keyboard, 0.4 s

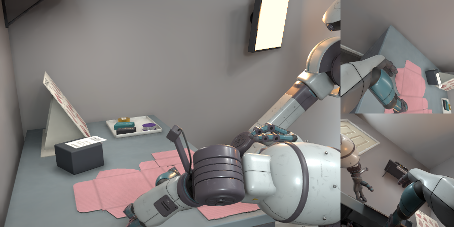R 234 367 972, -94 21 -28, -19 -98 -7, 119, tips 21 -14 152, 30 129 153, 6 130 155. L -57 353 767, -10 25 96, 75 -61 23, 95, tips 21 0 153, 30 -116 154, 6 -116 154. Base. Camera 1283, -1 22 97, 100 5 0

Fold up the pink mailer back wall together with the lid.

R> a16 f3 s5
